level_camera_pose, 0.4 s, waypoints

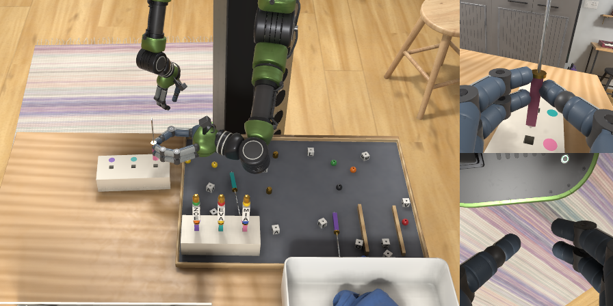R -173 1554 1697, -1 100 0, -65 0 -76, 27, tips 0 -23 145, 12 22 147, -12 22 147. L -148 1167 1113, -98 -1 -22, -21 -4 98, 5, tips 0 11 145, 12 -11 146, -12 -11 146. Base. Camera 2102, 2 73 68, 100 -2 0
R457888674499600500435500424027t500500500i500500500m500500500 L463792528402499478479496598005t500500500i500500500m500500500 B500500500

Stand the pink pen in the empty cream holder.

L463794528402499481481495598000t500490496i500510496m500511496
